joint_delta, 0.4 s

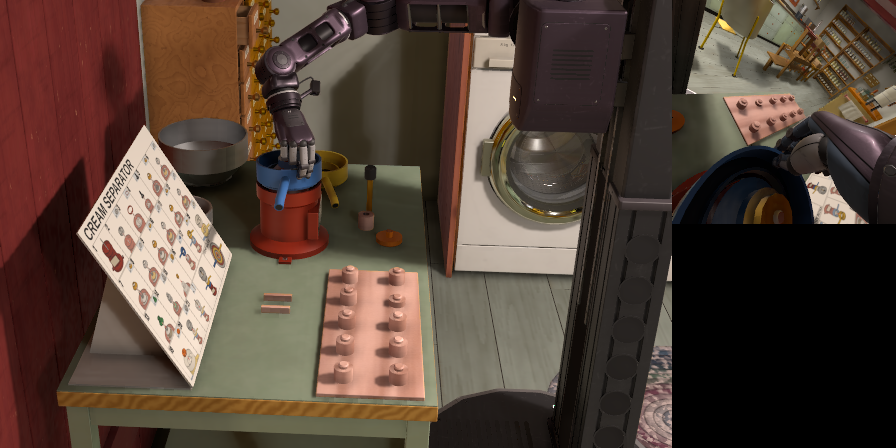R joints 88 21 -106 70 136 -62 -84, 499 13 164, -2 6 -100, -44 90 6, 0, tips 12 36 105, 20 45 106, 4 45 105, -9 35 47, -18 36 43. Torso joints 665. Base. Camera 370 1648 892, 4 -89 -45, -100 -5 2

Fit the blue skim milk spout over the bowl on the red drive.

R503494485511476520519500t506536477i495481490m500484490r500500500l500500500 B500500500
